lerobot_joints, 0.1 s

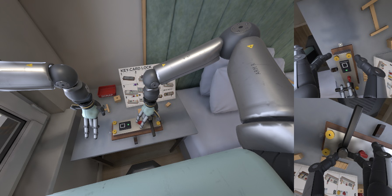R joints 108 23 -119 119 -63 4 70, 424 -93 100, 0 0 -100, -40 92 0, 16, tips 0 -17 143, 23 79 145, 0 17 146, -23 80 145. L joints 118 40 -122 125 -67 10 -28, 436 191 154, 0 -1 -100, 95 -32 0, 59, tips 0 39 145, 23 -100 131, 0 -38 147, -23 -99 132. Torso joints 649. Base. Camera 130 -15 656, 63 -13 -77, -20 -98 0
{"right_j1.pos": 107.6, "right_j2.pos": 23.2, "right_j3.pos": -118.7, "right_j4.pos": 119.3, "right_j5.pos": -63.4, "right_j6.pos": 4.0, "right_j7.pos": 69.6, "right_grip.pos": 13, "right_thumb_x.pos": 0.0, "right_thumb_y.pos": -17.4, "right_thumb_z.pos": 143.4, "right_index_x.pos": 23.0, "right_index_y.pos": 79.3, "right_index_z.pos": 144.9, "right_middle_x.pos": 0.0, "right_middle_y.pos": 16.7, "right_middle_z.pos": 145.9, "right_ring_x.pos": -23.0, "right_ring_y.pos": 79.9, "right_ring_z.pos": 144.7, "left_j1.pos": 118.0, "left_j2.pos": 39.6, "left_j3.pos": -122.3, "left_j4.pos": 124.7, "left_j5.pos": -66.6, "left_j6.pos": 9.7, "left_j7.pos": -27.8, "left_grip.pos": 47, "left_thumb_x.pos": 0.0, "left_thumb_y.pos": 39.0, "left_thumb_z.pos": 145.0, "left_index_x.pos": 23.0, "left_index_y.pos": -100.3, "left_index_z.pos": 131.2, "left_middle_x.pos": 0.0, "left_middle_y.pos": -37.5, "left_middle_z.pos": 146.8, "left_ring_x.pos": -23.0, "left_ring_y.pos": -99.4, "left_ring_z.pos": 132.0, "t1.pos": 649.4, "forward.pos": 0.0, "left.pos": 0.0, "turn_left.pos": 0.0}

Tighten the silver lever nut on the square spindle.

{"right_j1.pos": 107.6, "right_j2.pos": 22.8, "right_j3.pos": -118.8, "right_j4.pos": 119.3, "right_j5.pos": -63.7, "right_j6.pos": 3.8, "right_j7.pos": 69.9, "right_grip.pos": 2, "right_thumb_x.pos": 0.0, "right_thumb_y.pos": -14.4, "right_thumb_z.pos": 142.5, "right_index_x.pos": 23.0, "right_index_y.pos": 80.4, "right_index_z.pos": 144.9, "right_middle_x.pos": 0.0, "right_middle_y.pos": 11.2, "right_middle_z.pos": 143.9, "right_ring_x.pos": -23.0, "right_ring_y.pos": 81.0, "right_ring_z.pos": 144.6, "left_j1.pos": 118.0, "left_j2.pos": 39.6, "left_j3.pos": -122.3, "left_j4.pos": 124.7, "left_j5.pos": -66.6, "left_j6.pos": 9.7, "left_j7.pos": -27.8, "left_grip.pos": 47, "left_thumb_x.pos": 0.0, "left_thumb_y.pos": 39.5, "left_thumb_z.pos": 145.0, "left_index_x.pos": 23.0, "left_index_y.pos": -103.0, "left_index_z.pos": 128.6, "left_middle_x.pos": 0.0, "left_middle_y.pos": -37.5, "left_middle_z.pos": 146.8, "left_ring_x.pos": -23.0, "left_ring_y.pos": -102.9, "left_ring_z.pos": 128.5, "t1.pos": 649.3, "forward.pos": 0.1, "left.pos": -0.1, "turn_left.pos": 0.0}
